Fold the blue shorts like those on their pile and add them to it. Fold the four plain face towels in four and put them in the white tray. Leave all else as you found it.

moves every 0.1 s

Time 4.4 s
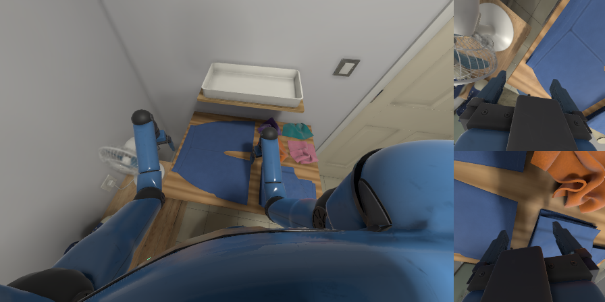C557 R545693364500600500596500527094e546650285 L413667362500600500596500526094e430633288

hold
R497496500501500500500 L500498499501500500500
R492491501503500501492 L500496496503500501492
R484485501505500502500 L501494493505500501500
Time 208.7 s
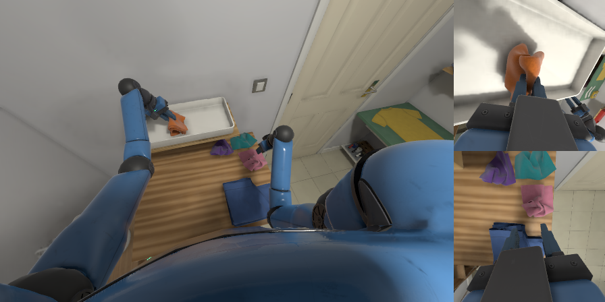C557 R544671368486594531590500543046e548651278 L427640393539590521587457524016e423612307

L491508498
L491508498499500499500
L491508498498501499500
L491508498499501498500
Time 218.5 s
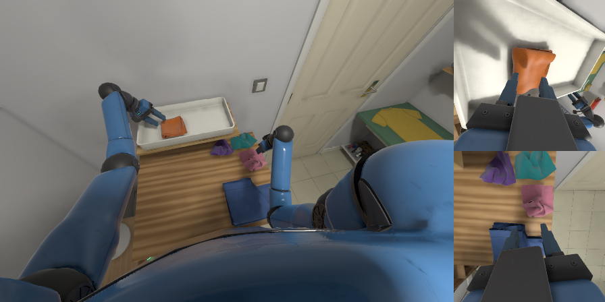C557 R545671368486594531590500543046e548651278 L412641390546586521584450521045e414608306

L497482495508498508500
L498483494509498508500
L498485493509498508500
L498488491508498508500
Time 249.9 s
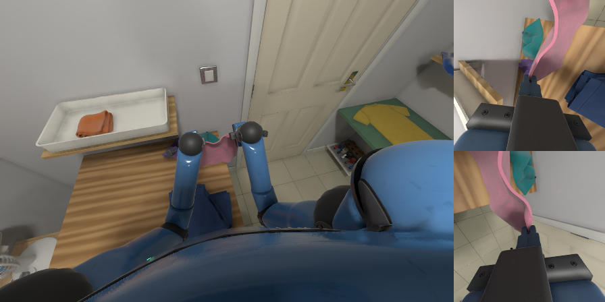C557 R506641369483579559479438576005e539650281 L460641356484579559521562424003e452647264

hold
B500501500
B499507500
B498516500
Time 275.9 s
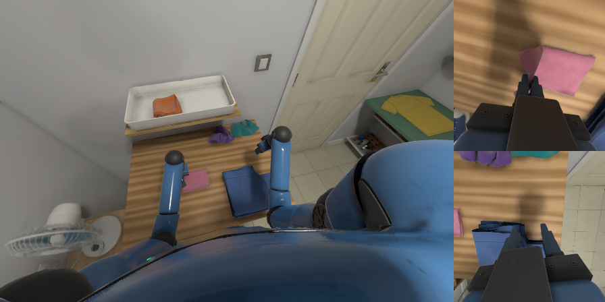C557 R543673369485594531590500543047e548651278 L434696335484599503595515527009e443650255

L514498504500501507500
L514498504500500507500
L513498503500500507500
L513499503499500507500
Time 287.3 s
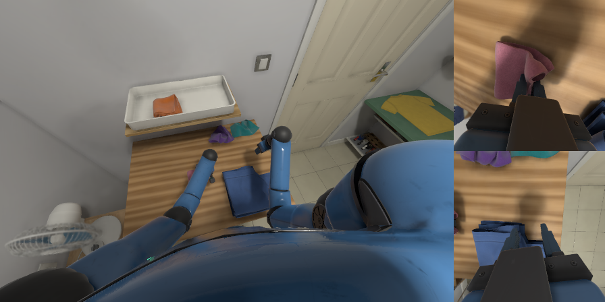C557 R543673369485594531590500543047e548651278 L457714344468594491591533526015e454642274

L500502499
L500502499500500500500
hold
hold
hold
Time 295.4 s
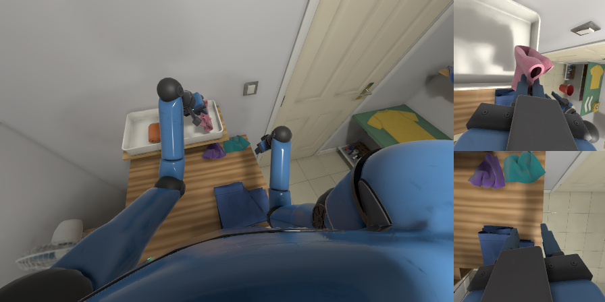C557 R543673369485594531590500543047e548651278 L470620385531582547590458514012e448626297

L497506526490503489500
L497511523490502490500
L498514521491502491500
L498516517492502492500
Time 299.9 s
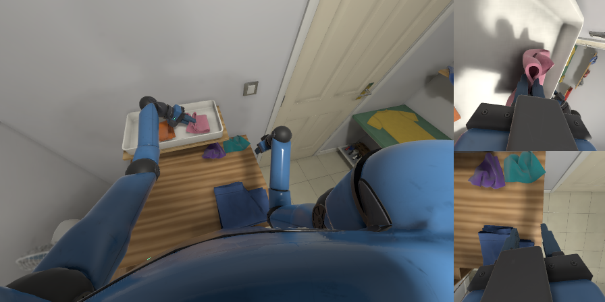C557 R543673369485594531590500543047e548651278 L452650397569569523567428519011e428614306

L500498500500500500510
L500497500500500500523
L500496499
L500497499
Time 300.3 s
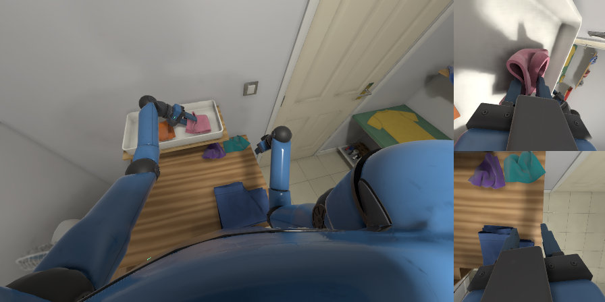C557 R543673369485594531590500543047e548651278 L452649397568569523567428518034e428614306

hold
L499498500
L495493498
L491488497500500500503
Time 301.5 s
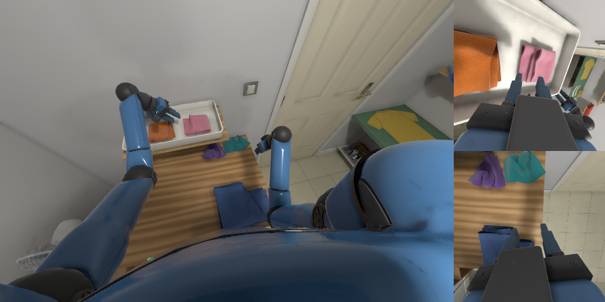C557 R543673369485594531590500543047e548651278 L432635389544584531583449522027e425619302

L479498488500497515500
L479501488500498515496
L478504488498499515500
L478506488497500516495
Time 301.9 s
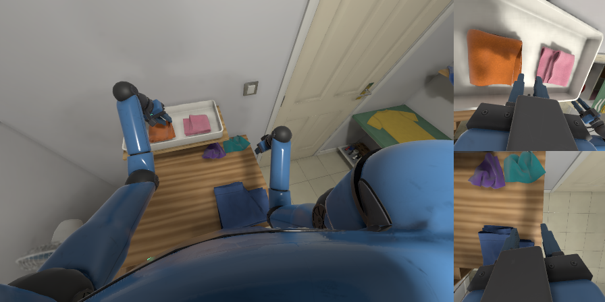C557 R543673369485594531590500543047e548651278 L423636384523593530592469525018e426622299

L479508488496500516500
L479510489496500515497
L480511490497500514500
L483511490497499512500
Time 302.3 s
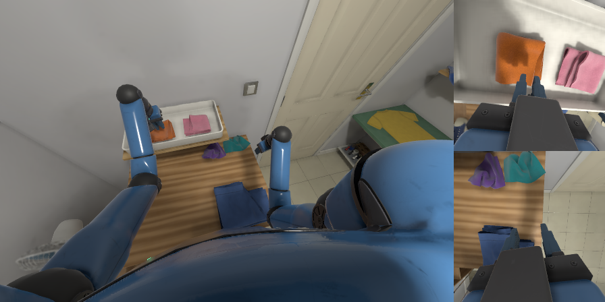C557 R543673369485594531590500543047e548651278 L414641379502597525596491526015e428624298

L487509492498499509500
L491507495499500507500
hold
L499500500
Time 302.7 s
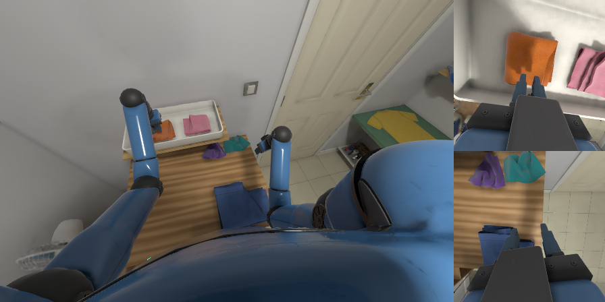C557 R543673369485594531590500543047e548651278 L411643377494597524596500527015e429626296

hold
L500500500
hold
L500500499
L500502499
L500507499
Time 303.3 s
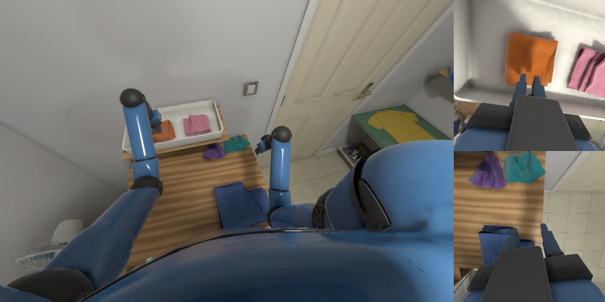C557 R543673369485594531590500543047e548651278 L410643377494597524596500527015e429626296

L499512500
L499514500
L499514500
L499512499
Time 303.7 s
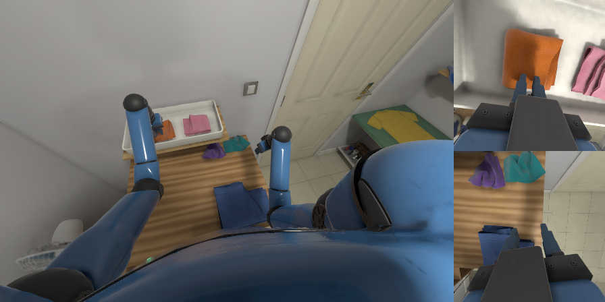C557 R543673369485594531590500543047e548651278 L410649377494597524596500527015e429628294

L500508499
L500504500
L500501500
L500500500500500500497
hold
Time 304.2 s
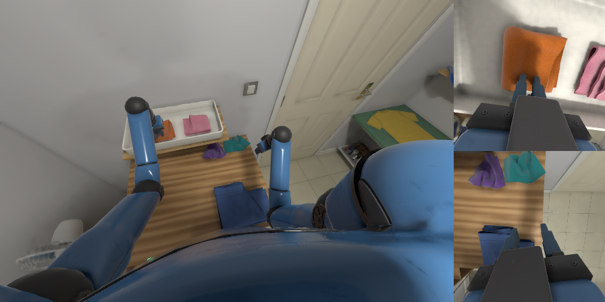C557 R543673369485594531590500543047e548651278 L410652377494597524596500527015e429629293

hold
L500499500500500500496
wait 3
L500500499
L500500499500500500503
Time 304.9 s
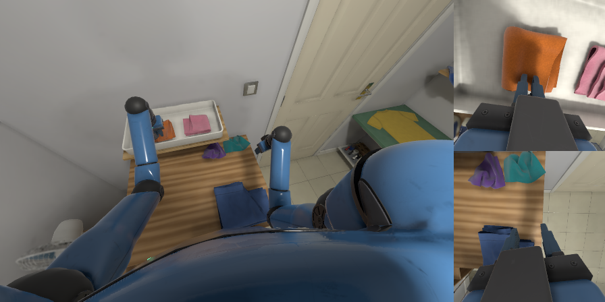C557 R543673369485594531590500543047e548651278 L410651377494597524596500527011e429629293

L500501500
hold
hold
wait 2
L502500500500501500500
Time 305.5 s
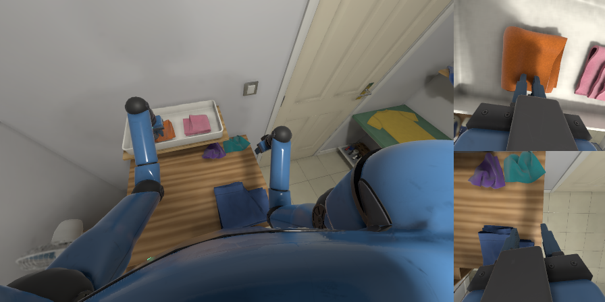C557 R543673369485594531590500543047e548651278 L410652377494597524596500527014e429629293

L503500500
L505501500500502500500
L506501501500502500500
L506500501500502500500
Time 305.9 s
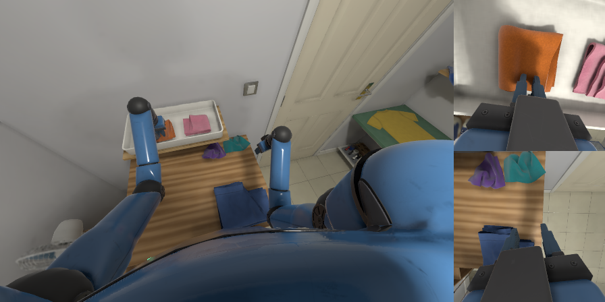C557 R543673369485594531590500543047e548651278 L412652377494597524597500524014e430629293

L505500501500503500500
L505501501500503500500
L506501501500502500500
L506500501500502500500
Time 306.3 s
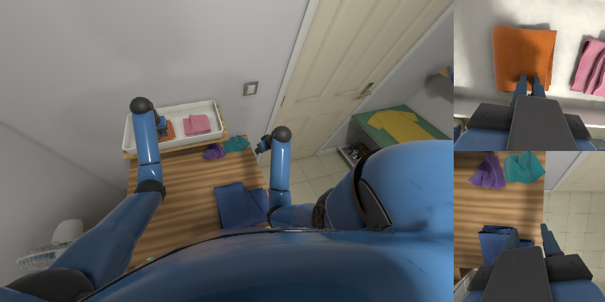C557 R543673369485594531590500543047e548651278 L415652378495597524598500520014e431629293

L505500501500502500500
L506500501500502500500
L505500500500502500500
L504500500500502500500
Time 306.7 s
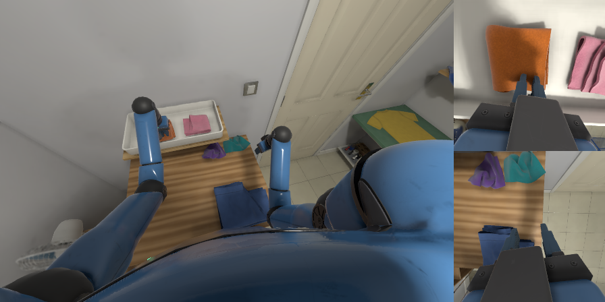C557 R543673369485594531590500543047e548651278 L417652378496597524599500517014e432629293

hold
L501501500
hold
hold
hold
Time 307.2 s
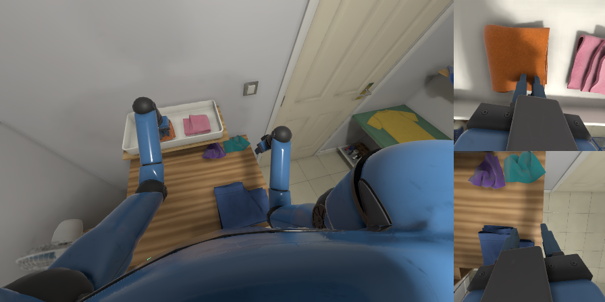C557 R543673369485594531590500543047e548651278 L417653378496597524599500517014e432629293

L500497500
L500495500
L500493500
L500491500
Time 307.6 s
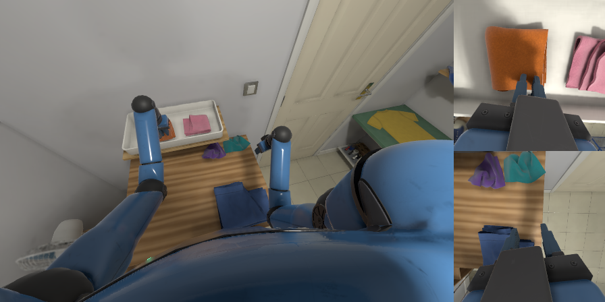C557 R543673369485594531590500543047e548651278 L417650378496597524599500517014e432629294

L500489500
L500489500
L500490500500502500500
L501491500499506501505
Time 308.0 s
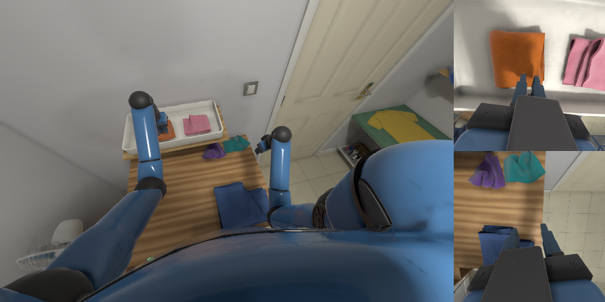C557 R543673369485594531590500543047e548651278 L417646378496597524599500514014e432627295

L504492502498511502500
L509493504497515503509
L513494506497517503500
L516495508497518503503
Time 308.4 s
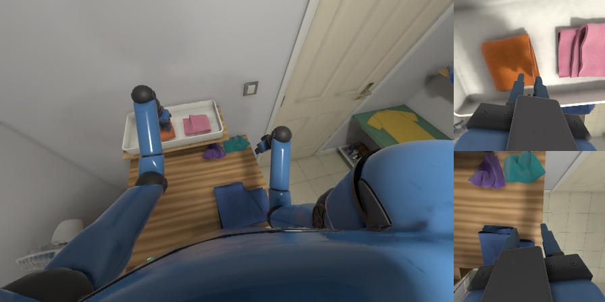C557 R543673369485594531590500543047e548651278 L421643381497598520599505491027e433624299

L519495511497518503500
L521496512497517503504
L521496512498517503500
L521497512498517503504
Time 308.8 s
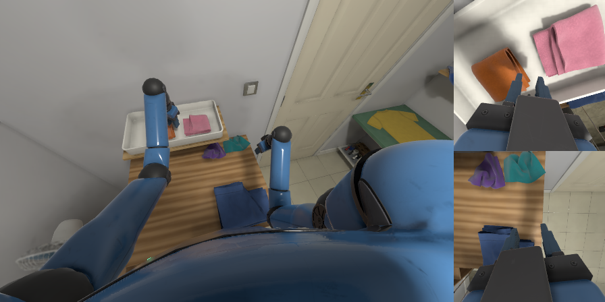C557 R543673369485594531590500543047e548651278 L430642386498599517593508465035e437619304

L520498511497518504500
L519498511497518504500
L518499510497517502500
L516500509497517501504
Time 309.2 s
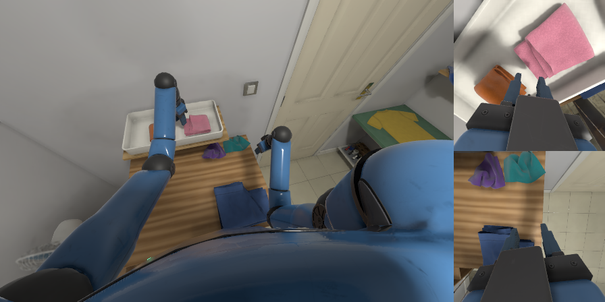C557 R543673369485594531590500543047e548651278 L438641391497599512580510440039e441612309

L516501509497517501500
L517502510497517500500
L517502510497517500500
L517503509497517500503
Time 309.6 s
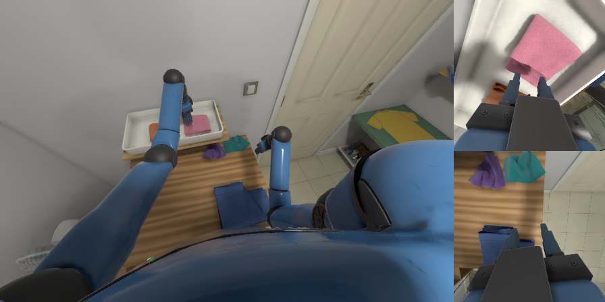C557 R543673369485594531590500543047e548651278 L446643396499600508561506421042e444605313

L516505509497516500500
L514505508497516500500
L511505506497517500500
L508506505497517500500
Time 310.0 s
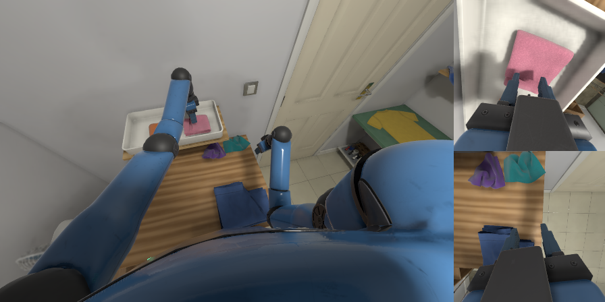C557 R543673369485594531590500543047e548651278 L451645399500600502539502408041e447596318

L505507503498514500500
L503507501499511500503
L501508500499506500500
L500508499
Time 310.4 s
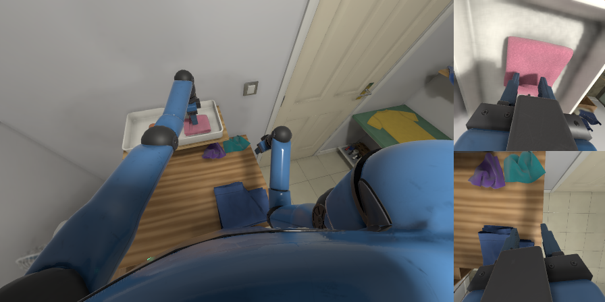C557 R543673369485594531590500543047e548651278 L453649399501600500526500403041e448590320

L500508500
L500508500
L500505500
L500505499
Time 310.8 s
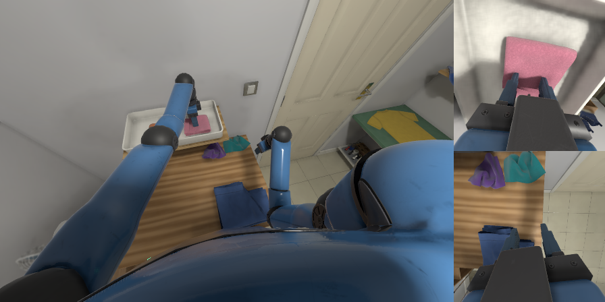C557 R543673369485594531590500543047e548651278 L453652399501600500526500404044e448589320

L500502500500500500497
L500500500500500500509
hold
hold
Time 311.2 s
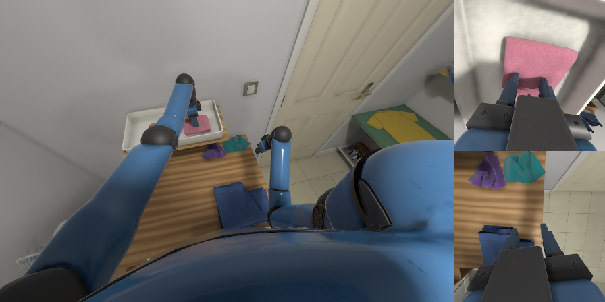C557 R543673369485594531590500543047e548651278 L453652399501600500526500404041e448589320

hold
hold
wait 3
L500501500
hold
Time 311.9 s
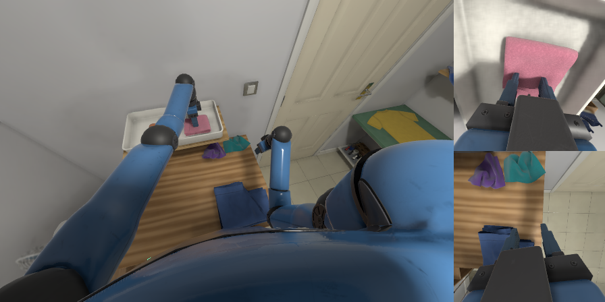C557 R543673369485594531590500543047e548651278 L453653399501600500526500404043e448589320

hold
hold
L500501499
L499501499
L498501499
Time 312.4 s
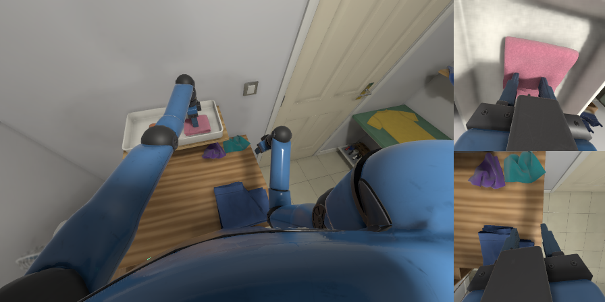C557 R543673369485594531590500543047e548651278 L453653399501600500526500404043e448589320

L497501499
L496501499
L495500498
L494501498
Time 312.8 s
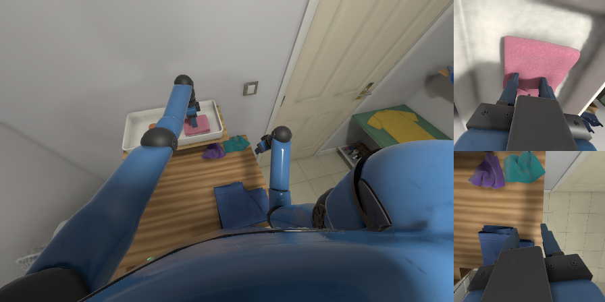C557 R543673369485594531590500543047e547651278 L451653399501600500526500404043e447591319

L493501497
L493501497
L494501498
L494501498
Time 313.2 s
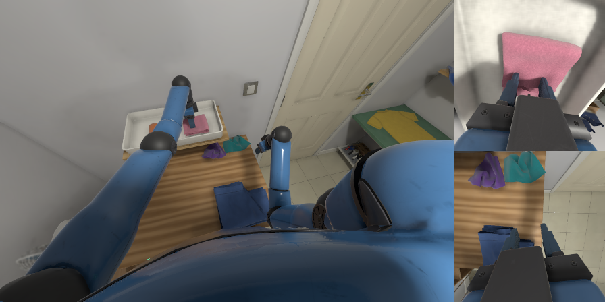C557 R543673369485594531590500543047e548651278 L448654398501600500526500404043e445594318

L493501497
L493501497
L493501498
L493502498
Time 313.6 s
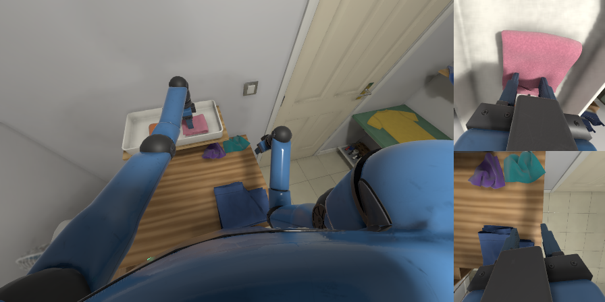C557 R543673369485594531590500543047e547651278 L446654397501600500526500404043e444597317

L493502497
L494501497
L495501498
L496502499
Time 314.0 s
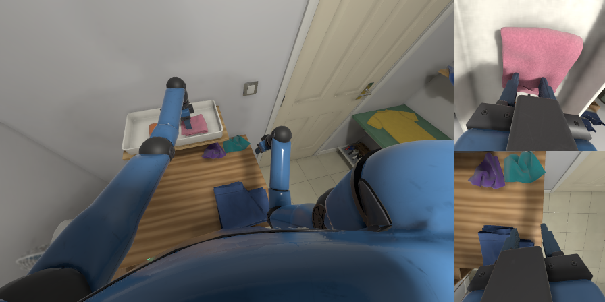C557 R543673369485594531590500543047e547651278 L444654396501600500526500404043e443599316

L497502499
hold
hold
L498496499
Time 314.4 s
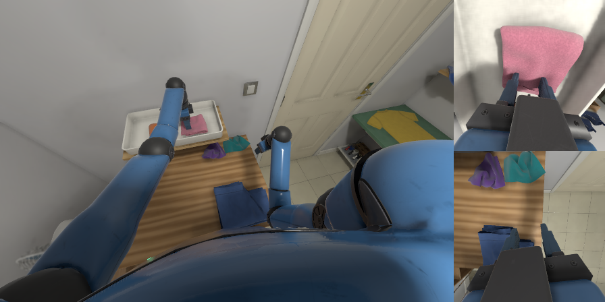C557 R543673369485594531590500543047e547651278 L443654396501600500526500404043e442599316

L498490499
L499485500501499501500
L500482501502499500500
L501483500505496500500
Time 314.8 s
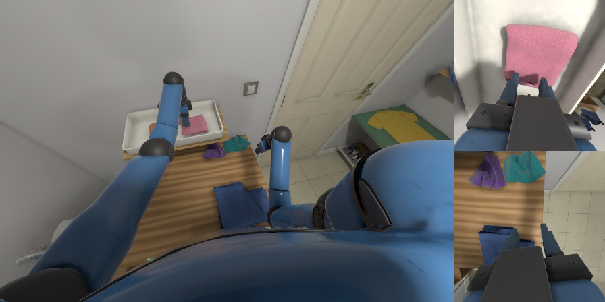C557 R543673369485594531590500543047e548651278 L443647396501600502528502404043e443599316

L500484500508493500500
L499484498509492500500
L497483496510491500500
L496484493511490500500
